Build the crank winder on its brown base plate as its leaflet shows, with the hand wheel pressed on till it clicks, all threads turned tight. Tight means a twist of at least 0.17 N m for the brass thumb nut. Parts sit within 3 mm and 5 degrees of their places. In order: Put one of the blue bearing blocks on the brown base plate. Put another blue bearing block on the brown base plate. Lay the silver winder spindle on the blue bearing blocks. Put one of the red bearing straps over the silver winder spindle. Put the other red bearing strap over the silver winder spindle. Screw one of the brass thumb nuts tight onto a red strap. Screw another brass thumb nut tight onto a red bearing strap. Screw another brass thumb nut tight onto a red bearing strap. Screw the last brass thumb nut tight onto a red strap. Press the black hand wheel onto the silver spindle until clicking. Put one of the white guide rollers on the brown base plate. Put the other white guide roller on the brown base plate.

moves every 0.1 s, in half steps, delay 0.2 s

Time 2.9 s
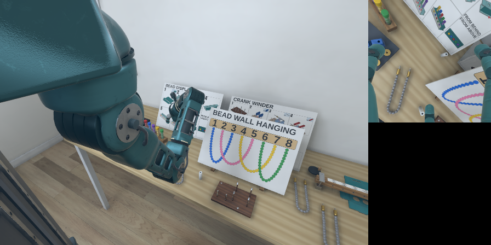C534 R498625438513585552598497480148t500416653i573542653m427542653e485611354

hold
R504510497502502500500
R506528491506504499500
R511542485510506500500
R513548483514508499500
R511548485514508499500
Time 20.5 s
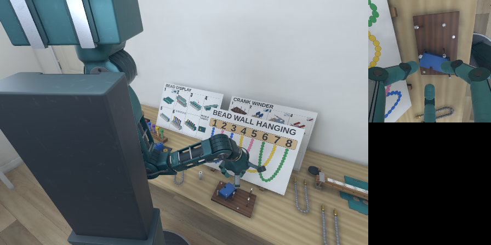C534 R547653374510599512410514459048t500467653i528516652m473516652e464622368

R478512508516514486500
R477514509519514486500
R478514508519514486500
R481512507516512486500
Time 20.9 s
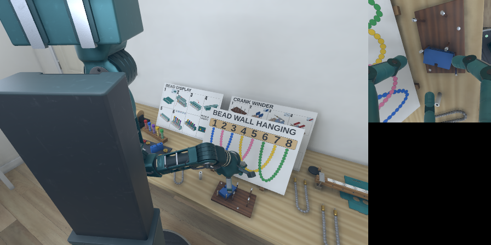C534 R543655377522595522408528471082t500451653i542525652m458524653e451623370

R481514507513510487500
R483516508513510487500
R487516506511508490500
R493514503506506494500
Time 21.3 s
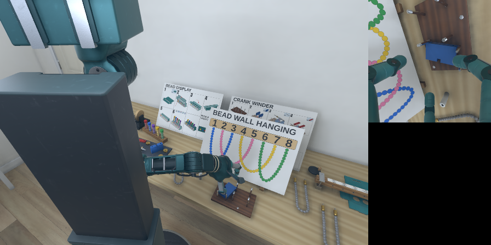C534 R539658378534589530410540483083t500450653i543525652m457525652e440622373

R497514501504504498500
R497514501504502498500
R498510499
R498506499501502498500
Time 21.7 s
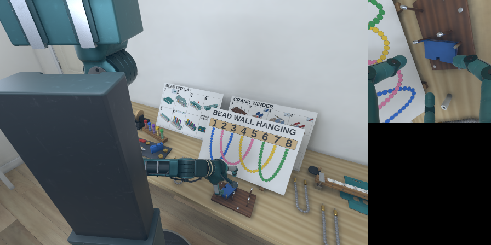C534 R537661379540586533411545490083t500450653i543525652m457525652e435621374

hold
R499500502500500500500
hold
R502508501
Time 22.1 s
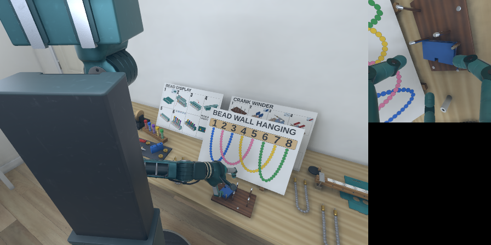C534 R537662379541585534412546492083t500450653i543525652m457525652e434621374

R500522500
R500530500
R500530500
R500524500
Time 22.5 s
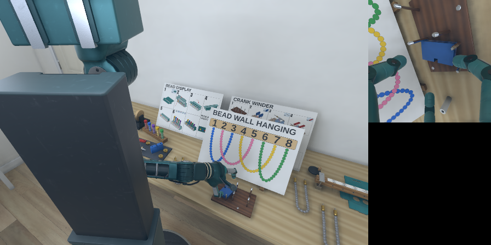C534 R537664379541585534412546491083t500450653i543525652m457525652e434621374

R500518500
R502512501
R502508504
R506504506
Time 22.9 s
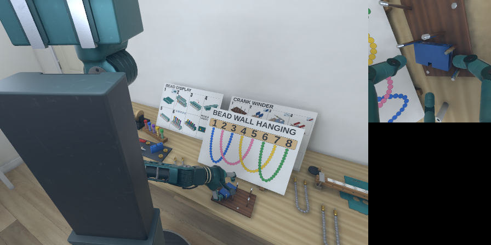C534 R537669380541585534412546491083t500450653i543525652m457525652e434621374

R509502508
R511500512
R511500512
R511500512
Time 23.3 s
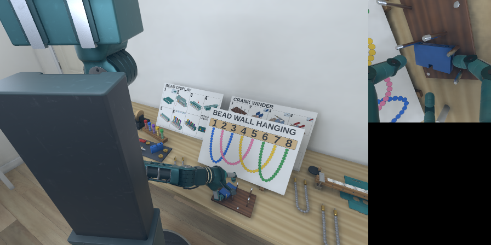C534 R538670380541585534412546491083t500450653i543525652m457525652e435621374

R512500510
R511500509
R507500507
R504498505
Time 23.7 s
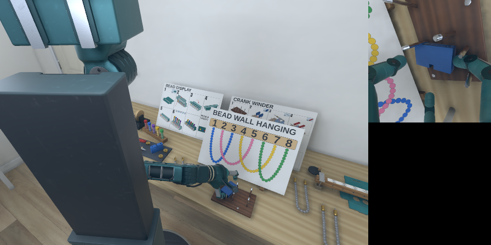C534 R541671383541585534412546492083t500450653i543525652m457525652e437622372

hold
hold
R502500501
hold
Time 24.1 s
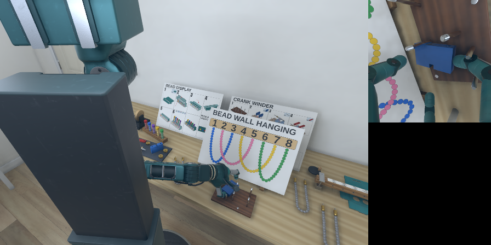C534 R542670384541585534412546492083t500450653i543525652m457525652e438622372

R498498499
R495494497
R495480497497498501500
R498466499493496500500t500499500i501500500m499501500
R500464504478488500500t500493500i505503500m494503500
R498474506463478502500t500490500i509505500m491505500
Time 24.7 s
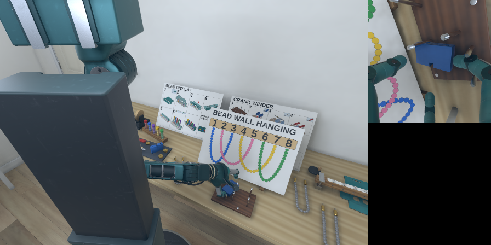C534 R541669384541585534412546491083t500450653i543525652m457525652e437622372

R500482507454472501500
R499488509451470502500
R498490511450468501500
R498490511450470501500
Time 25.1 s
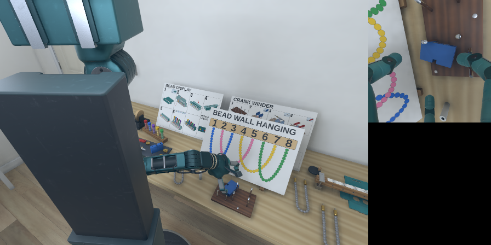C534 R541663384537590521413542473097t500443653i549528653m451528653e439622370

R498490511451470502500
R497492512451470502500
R496494514451470502500
R494496513451470502500
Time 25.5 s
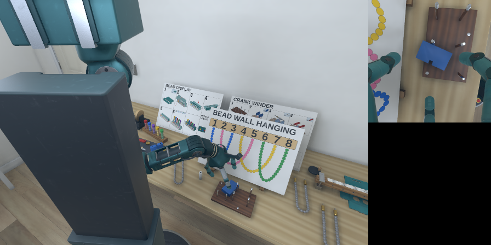C534 R541661385534594495422525442103t500440653i552530652m448530652e443623368

R494496513451470502500
R496496514452470500500
R496498514452470500500
R497502512451472502500
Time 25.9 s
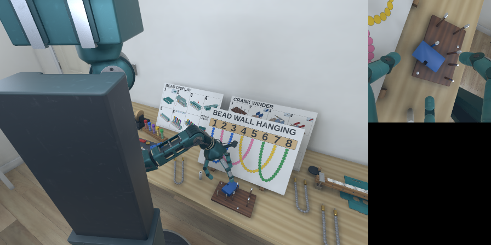C534 R540660387538586466440495420103t500440653i552530652m448530652e447623368

R503508507463478502500
R508514495480488501500
R507514493493496500500
R503506495
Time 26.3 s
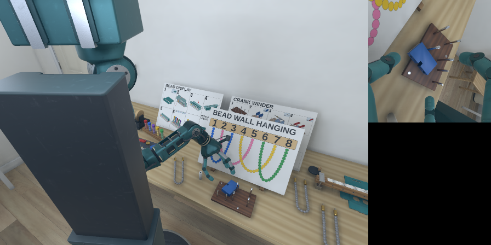C534 R540660389546572448456468416103t500440653i552530652m448530652e451623369

hold
hold
R507510493500498500500
R516522482
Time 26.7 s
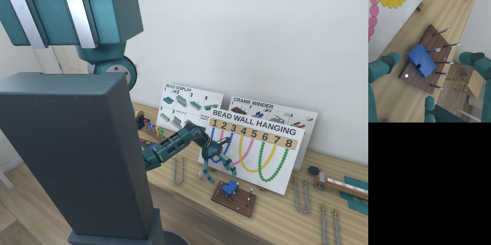C534 R541661388547571447458465416103t500440653i552530652m448530652e451623369

R521530475
R522532476500498500500
R521530478
R519526479
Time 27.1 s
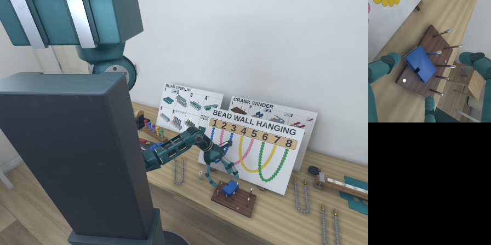C534 R543665385547571447458465416103t500440653i552530652m448530652e451623369

R514520485
R509514489
hold
R501502498
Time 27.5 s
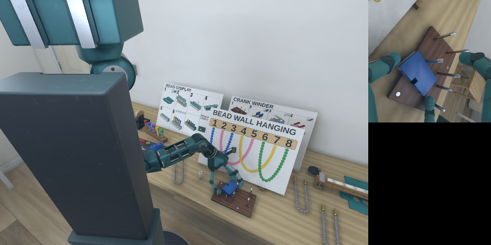C534 R547671381547571447459465416103t500440653i552530652m448530652e452623370

hold
Rt500506500i495497500m504497500
hold
hold
Ri495497500m504497500
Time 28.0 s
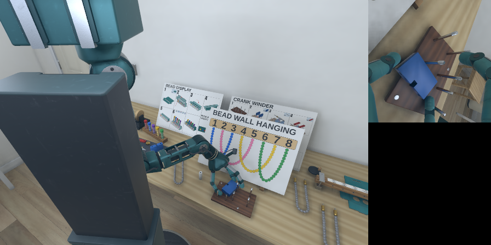C534 R548671380547571447459465416102t500441653i552530652m449530652e452623370

Rm504497500
Ri496497500m504497500
Rt500504500i496497500m504497500
Ri496497500m504497500
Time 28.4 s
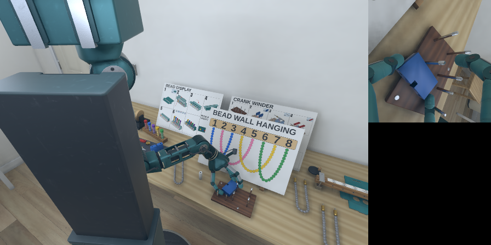C534 R548672380547571447459465416090t500446653i545526652m454526652e452623370

Rt500505500i496498500m504498500
Rt500500499i496498500m501500500
Ri496498500
Rt500499500i496498500
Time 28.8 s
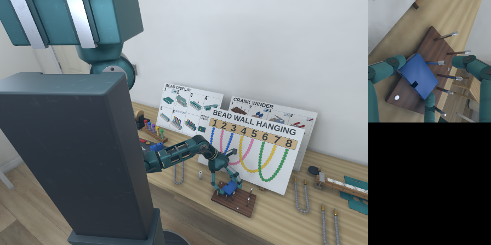C534 R548672380547571447459465416082t500449653i541524652m458524652e452623370

Ri496498500
Ri496498500
Ri496498500
Ri496497500
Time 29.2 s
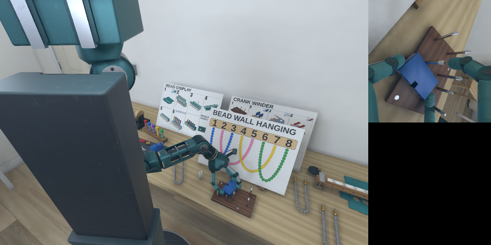C534 R548672380547571447459465416079t500447652i536521652m458524652e452623370

Ri496497500
Ri496497500
Ri496498500
Ri496498500
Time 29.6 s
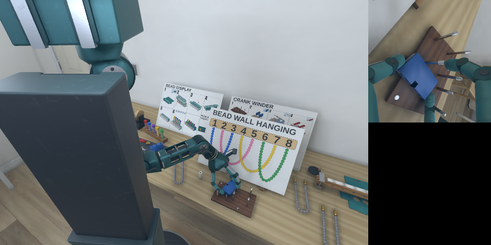C534 R548672380547571447459465416075t500447653i532518652m458524652e452623370

Ri496498500
Ri496498500
Ri496498500
Ri496498500
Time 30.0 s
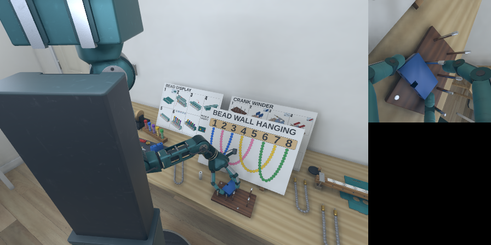C534 R548672380547571447459465416072t500447653i527516652m458524652e452623370

Ri496498500
Ri496498500
Ri496498500
Ri496498500
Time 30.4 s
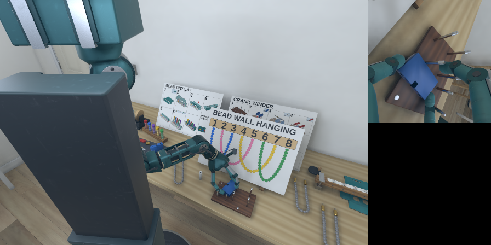C534 R548672380547571447459465416069t500447653i523513652m458524652e452623370

Ri496498500
Ri496497500
Ri496497500
Ri496497500
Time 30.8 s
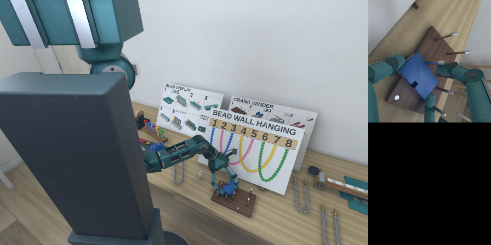C534 R548672380547571447459465416065t500447653i518511653m458524652e452623370

Ri495497500
Ri495497500
Ri495497500
Ri495497500
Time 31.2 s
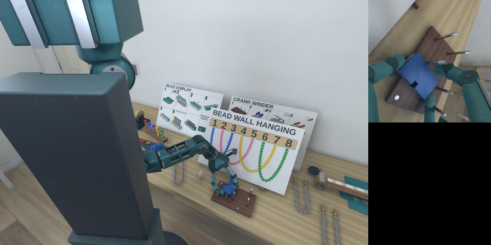C534 R548672380547571447459465416061t500447653i513508653m458524652e452623370

Ri495497500
Ri495497500
Rt500501500i499499499
Rt500505500i496498497m506497500
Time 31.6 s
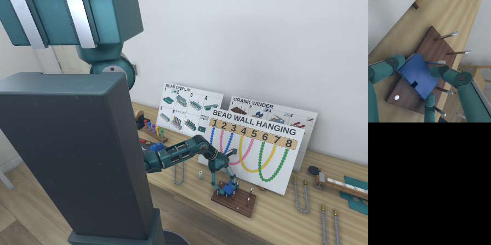C534 R548672380547571447459465416057t500447653i508505653m458524652e452623370

Rt500508499i493496494m510494498
Ri494496496
Rt500508499i495497497m510495498
Rm509495499
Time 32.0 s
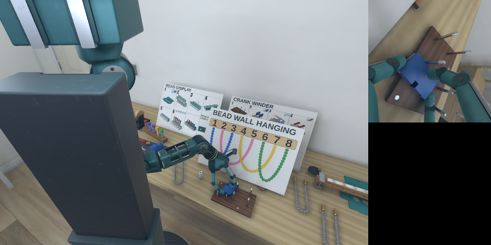C534 R548672380547571447459465416052t500449653i504502650m459524653e452623370

hold
Ri499500500
hold
R499486502
R497460505
R494446506493494500500
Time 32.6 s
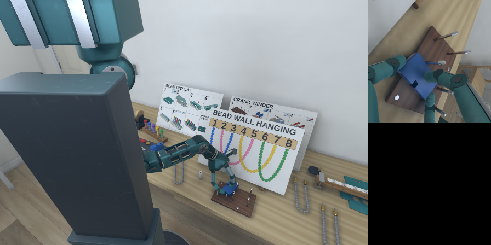C534 R548672380547571447459465416049t500449652i499499647m460523652e452623370

R494448506478486498500
R495460504463476498500
R497472505453470499500
R498480503448466500500
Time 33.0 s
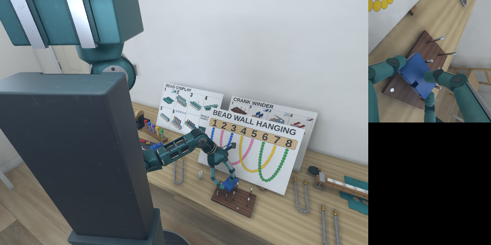C534 R547662381550567445463459416049t500449652i499499647m460523652e452623370

R498484499445464500500
R499486497446464503500
R499486497446464506500
R500488496448466507500
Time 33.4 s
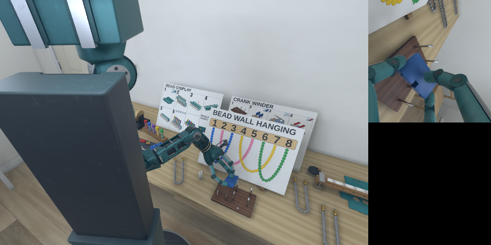C534 R547657381565545439482431430049t500449652i499499647m460523652e451623369

R502488494447466509500
R505490492446466510500
R505490492446466513500
R506492490447466516500
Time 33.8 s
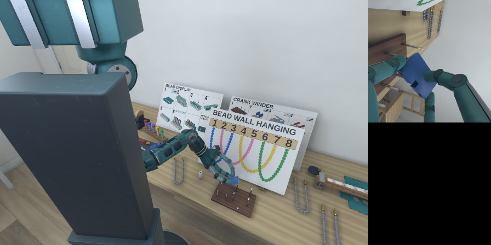C534 R547654380578526443501409460049t500449652i499499647m460523652e449623367

R508490488447466516500
R508492488448468519500
R508492488448470521500
R508494488448470521500
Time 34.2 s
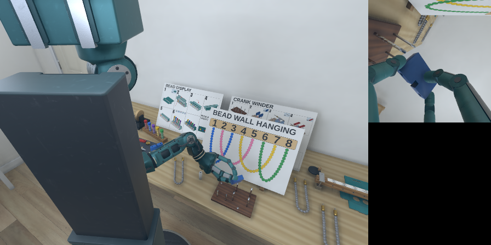C534 R549652379588516455515401494049t500449652i499499647m460523652e446623366

R510494488447470523500
R510496488448470526500
R510496488448472529500
R510500488450474530500
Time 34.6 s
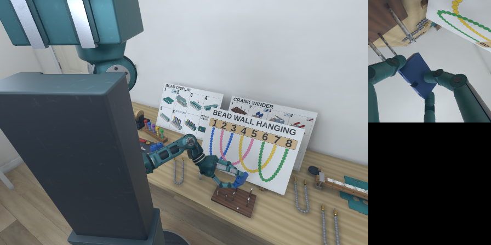C534 R551650377595517472527413540049t500449652i499499647m460523652e445623366

R512500489449476531500
R512500489450476534500
R512500489451478535500
R512502489451480535500
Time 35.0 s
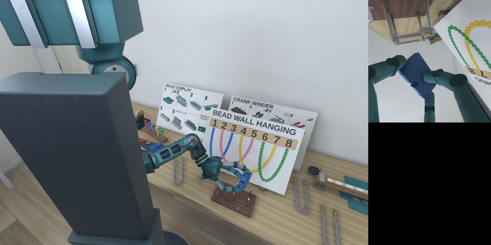C534 R553650375594528482532436570049t500449652i499499647m460523652e446623367

R511504490452480538500
R511506490452482541500
R511508490452484541500
R513510491451486542500
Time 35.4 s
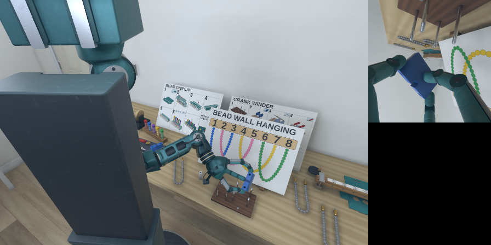C534 R556651372586548483530479593049t500449652i499499647m460523652e452623370

R512512493453488543500
R509516497461490539500
R505522496472494529500
R501520498483498515500
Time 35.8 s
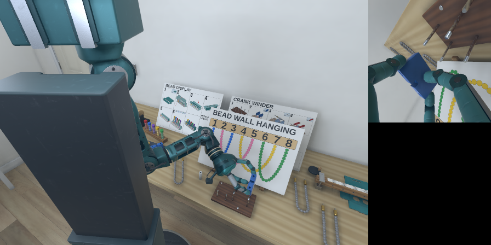C534 R558654370570565472519520596049t500449652i499499647m460523652e461623374

R500510500494498506500
hold
R500498500500500500500
hold
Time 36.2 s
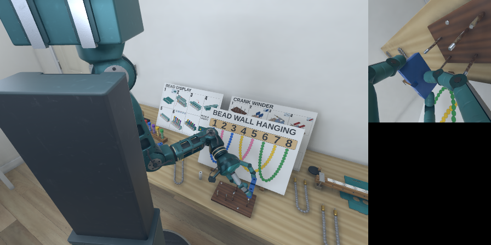C534 R558658369561571464513536593049t500449652i499499647m460523652e466622377

R500500500
R500504500501500498500
R500508500502500497500
R501510498500498496500
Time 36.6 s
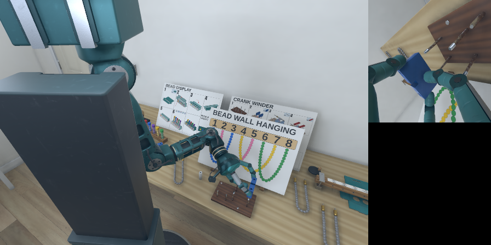C534 R558657369561571464513536592049t500449652i499499647m460523652e466622377

R501510498
R500508500500500500500
R500506500
R500504500
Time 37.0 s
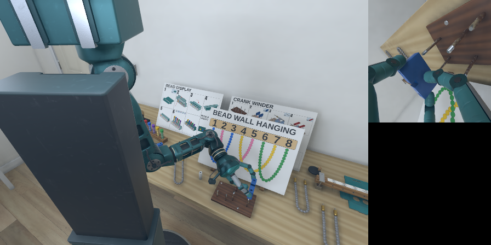C534 R558659369563569465513535593049t500449652i499499647m460523652e465622376

R500504500
R499506502
R499506502
R500506500
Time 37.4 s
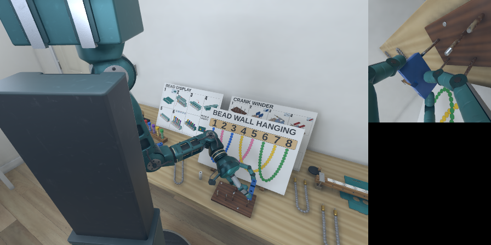C534 R558660369563570465513535593049t500449652i499499647m460523652e465622376

R500508500m508494498
R500512500m508494498
R500518500m508494498
R498516499m508494498
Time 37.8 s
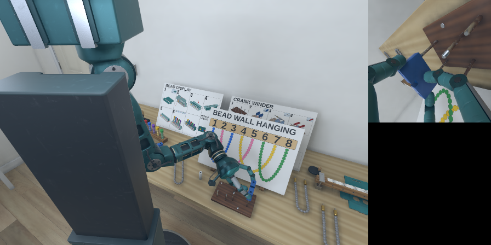C534 R558662369563570465513535593049t500449652i499499647m460523652e465622376

R498508499m508494499
Rm508494499
Rm508494499
Rm508494498
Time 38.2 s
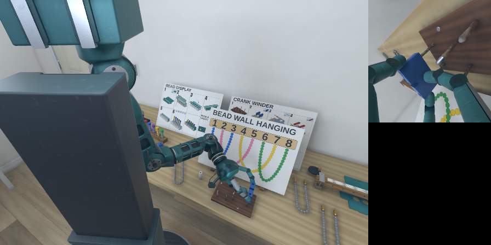C534 R558665369563570465513535593049t500449652i499499647m460523652e465622376

R500504500502500501500m508494498
R500510500502500504500m508494498
R500512500505500510500m508494499
R499508502510500518500m508494499
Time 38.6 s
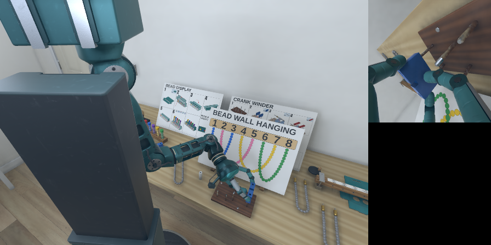C534 R558665369563570466513535593049t500450652i499499647m460523652e465622376

R499506502515500524500m508494499
R500506500515500529500m508493499
R500504500517500530500m508493498
R502504501517500530500m509493498
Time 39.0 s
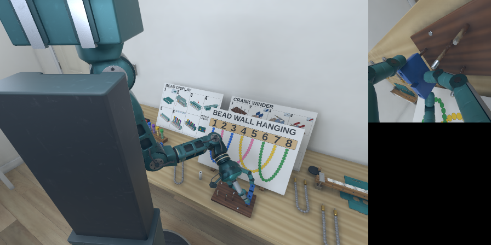C534 R558668369554579471509529595049t500450652i499499647m460523652e468621377

R500504500515500529500m509493498
R500506500514500526500m508493499
R501506498514500523500m508493499
R501508498510500521500m508493499
